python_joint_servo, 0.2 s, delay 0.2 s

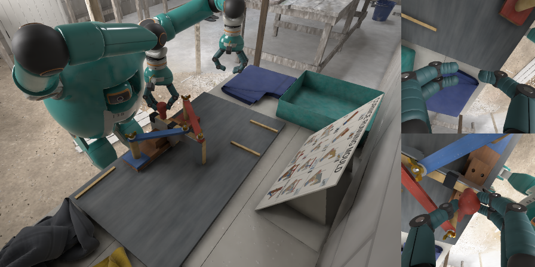R joints 149 47 -92 118 -59 75 67, 345 5 185, -2 -1 -100, -88 -47 2, 25, tips 0 -21 144, 12 21 146, -12 21 146. L joints 114 96 -65 117 -69 98 -109, 428 305 204, 0 -1 -100, -94 -35 1, 28, tips 0 24 129, 12 -22 131, -12 -22 131. Torso joints 376. Base. Camera 871 -473 686, -45 59 -67, 81 59 -2
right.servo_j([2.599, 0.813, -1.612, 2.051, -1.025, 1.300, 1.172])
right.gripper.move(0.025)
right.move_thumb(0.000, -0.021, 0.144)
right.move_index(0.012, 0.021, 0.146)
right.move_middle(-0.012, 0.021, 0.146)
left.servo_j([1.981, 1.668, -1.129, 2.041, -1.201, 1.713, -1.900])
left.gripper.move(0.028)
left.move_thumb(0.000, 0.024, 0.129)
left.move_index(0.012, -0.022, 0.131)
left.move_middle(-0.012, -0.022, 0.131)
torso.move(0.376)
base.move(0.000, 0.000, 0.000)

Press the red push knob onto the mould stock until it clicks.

right.servo_j([2.584, 0.806, -1.624, 2.064, -1.049, 1.280, 1.184])
right.gripper.move(0.010)
right.move_thumb(0.000, 0.001, 0.135)
right.move_index(0.012, 0.002, 0.139)
right.move_middle(-0.012, 0.003, 0.139)
left.gripper.move(0.029)
left.move_thumb(0.000, 0.023, 0.129)
